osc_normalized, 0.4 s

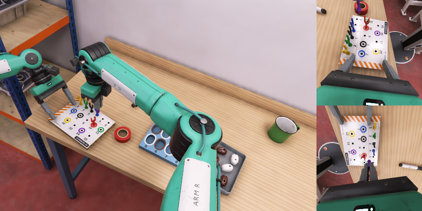R 594 165 930, -2 0 -100, 100 0 -2, 5. L 569 307 850, -13 -62 -78, -98 20 0, 84. Camera 137 -165 1569, 65 17 -74, 39 -91 14

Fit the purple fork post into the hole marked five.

[0.076, -0.033, -0.230, -0.004, 0.000, -0.262, 1.00, 0.000, 0.000, 0.000, 0.000, 0.000, 0.000, -0.54]
